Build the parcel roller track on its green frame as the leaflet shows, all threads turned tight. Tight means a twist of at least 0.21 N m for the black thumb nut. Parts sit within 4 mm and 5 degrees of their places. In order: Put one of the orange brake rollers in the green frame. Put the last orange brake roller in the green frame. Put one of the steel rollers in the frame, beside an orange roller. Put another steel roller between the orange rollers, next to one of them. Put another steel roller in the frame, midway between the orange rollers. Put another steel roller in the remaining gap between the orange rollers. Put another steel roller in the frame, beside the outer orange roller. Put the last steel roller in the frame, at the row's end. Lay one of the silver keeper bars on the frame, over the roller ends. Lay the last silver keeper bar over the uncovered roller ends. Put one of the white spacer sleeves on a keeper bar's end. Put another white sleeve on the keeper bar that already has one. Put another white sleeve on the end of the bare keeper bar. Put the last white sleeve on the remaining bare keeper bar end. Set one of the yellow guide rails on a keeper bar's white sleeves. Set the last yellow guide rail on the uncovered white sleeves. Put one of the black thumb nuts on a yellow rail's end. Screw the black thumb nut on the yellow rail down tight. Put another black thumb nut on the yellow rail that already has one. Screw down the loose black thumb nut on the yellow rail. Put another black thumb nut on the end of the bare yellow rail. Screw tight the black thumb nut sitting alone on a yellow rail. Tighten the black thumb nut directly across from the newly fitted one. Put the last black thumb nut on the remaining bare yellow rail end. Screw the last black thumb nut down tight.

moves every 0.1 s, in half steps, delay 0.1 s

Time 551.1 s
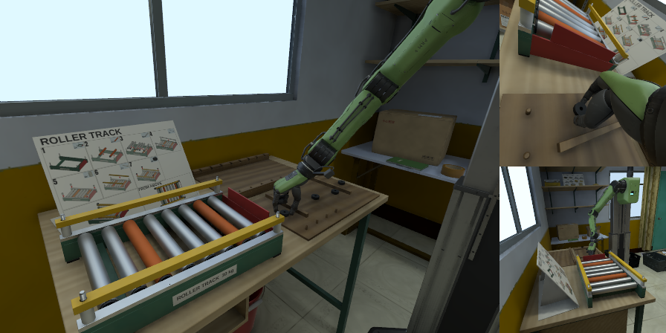C520 R532606435500600500400500491019t515523625i515570626m507544568r490540560e604508463

Rm500500505r500500504
Ri500501500r500500503
Ri500497500r500500502
hold
Rr500500501
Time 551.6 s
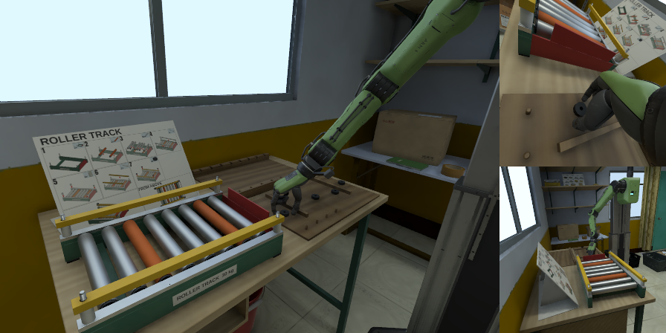C520 R533607435500600500400500491028t515518625i515577625m507544573r490540565e604508463

Rm500500501
hold
R500498500
R500486500
R500470500
R500460500
R500460500
R500474500
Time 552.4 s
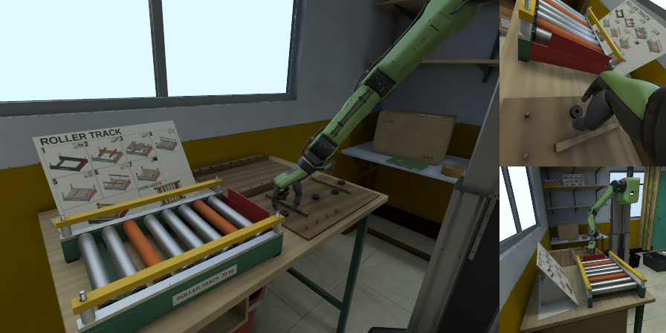C520 R532601435500600500400500491027t515518625i515576625m507544574r490540566e603504467

hold
hold
hold
R502514499
R503530501
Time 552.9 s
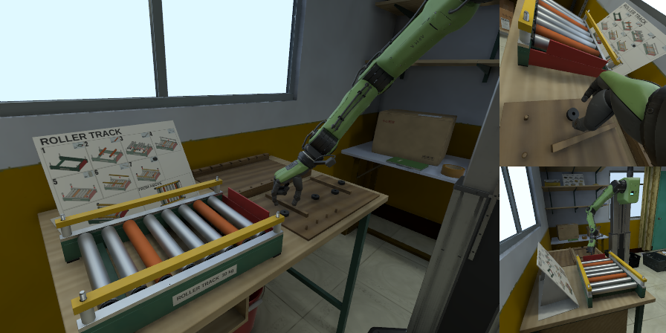C520 R532598435500600500400500491027t515518625i515576625m507544574r490540566e602501470

R501532502
R498526501
R500516500
hold
hold
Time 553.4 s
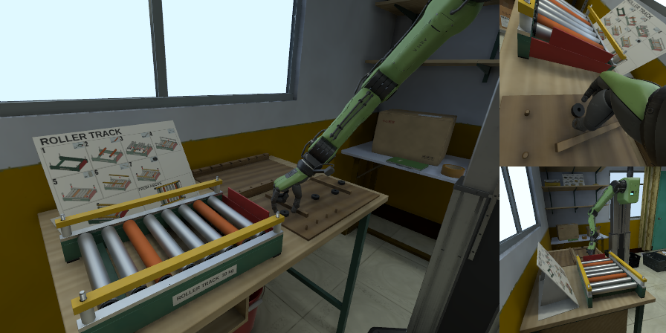C520 R532605435500600500400500491027t515518625i515576625m507544574r490540566e604506465

hold
R502484499
R501466497500498500500
R504458495500494500500
R509462495500492500500
R506478494
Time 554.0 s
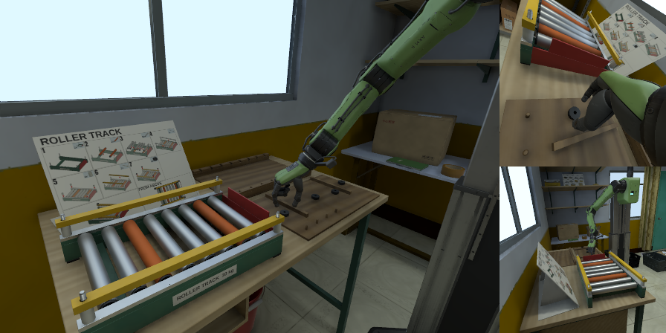C520 R533598435500600500401500488027t515518625i515576625m507544574r490540566e602502469

R503492496
hold
hold
R501512502
R501524502
R501530502500502500500
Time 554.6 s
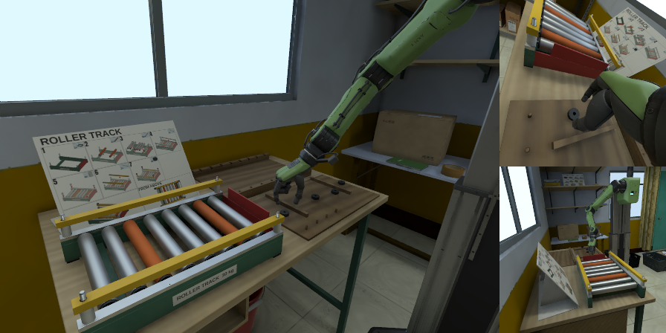C520 R533597434500600500401500487027t515518625i515576625m507544574r490540566e602500471

R500532500
R499528498
R499520498
hold
R500502500
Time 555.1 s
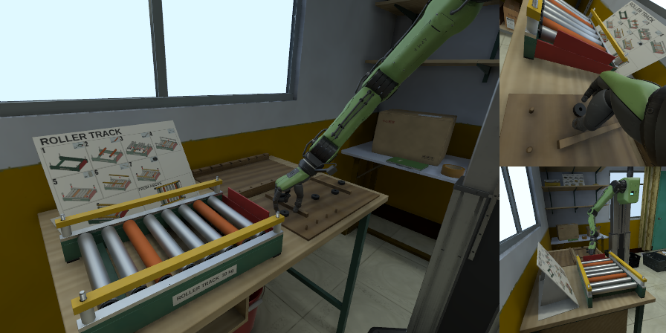C520 R534604434500600500401500488027t515518625i515576625m507544574r490540566e604506465

hold
hold
Rt500506499i500496500
hold
Rt500505500i500496500
R500500500t500503500i500496500
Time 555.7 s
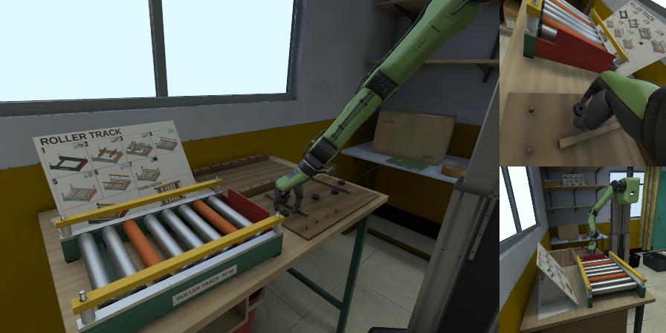C520 R534605434500600500401500488021t515523624i515572625m507544574r490540566e604506465

Rt500503500i500496500
Rt500504500i500496500
Rt500504500i500496500
Rt500504500i500496500
Rt500499500i500499500
Rt500505499i500495499m500500499r500500499
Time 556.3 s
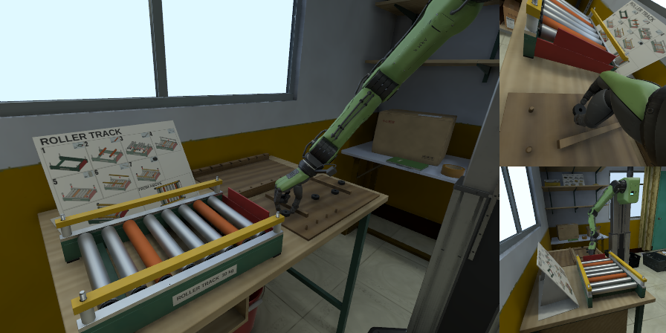C520 R534605434500600500401500488013t515527625i515567626m507544574r490540566e604506465

Rt501510497i502490497m500500497r500500497
Rt501514496i502487496
Rm500500497r500500497
Rt501508498i501493498m500500497r500500497
Rt500505499i500495499m500500497r500500497
Rm500500497r500501498
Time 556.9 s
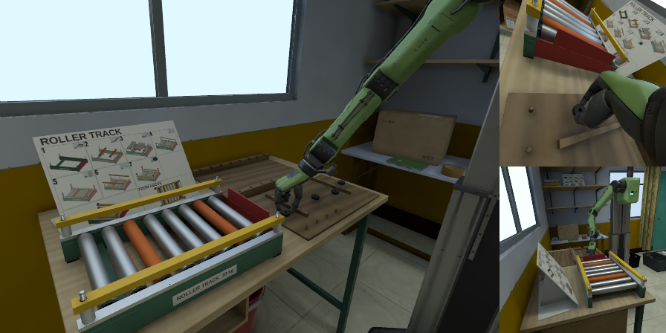C520 R534605434500600500401500488011t515529624i516565625m507544570r490540562e604506465

hold
R500490500
R498472501
R495452498t501505499i501495499m499500501
R487432493503502501500t501504499i501496499m499500500
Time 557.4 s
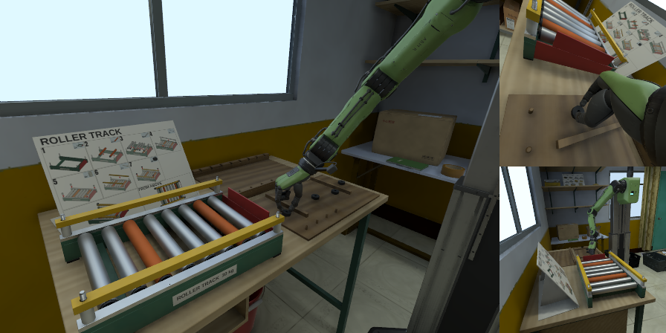C520 R533602434500600500401500488005t515533623i516561624m507544567r490541560e604504467

R485422485t500498502i500502502m500500507r500499506
R492448486500502500500t499499502i499501502m500500507
Rt499500501i499499501
Rt499505500i500495500
R500500500500500500500t500505500i501494500
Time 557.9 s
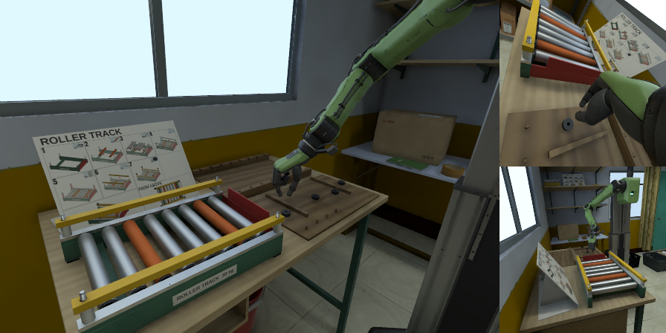C520 R531588432499600501401499489003t515534624i515560626m506544574r490540565e597493474

Rt500504500i501495500
Rt501500500
R504512503t500488500i499511500
R507528510500498500500t500480500i499521500
R511540512499496498500
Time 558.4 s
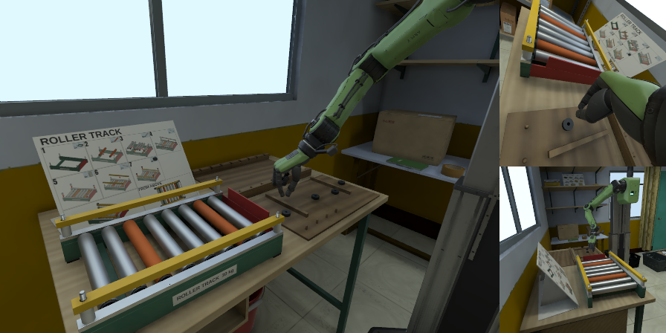C520 R531589433499600501401499489000t515535624i516557626m506544574r490540566e598494474

R513544511499496498500
R511532508
R504514503500498500500i499501500
hold
hold
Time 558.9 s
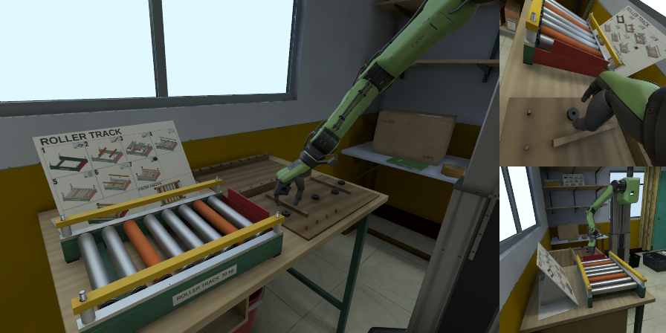C520 R534598435500600500401500486026t515519624i515575626m506544574r490540566e602500470

hold
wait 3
R499500503
hold
R500498500
hold
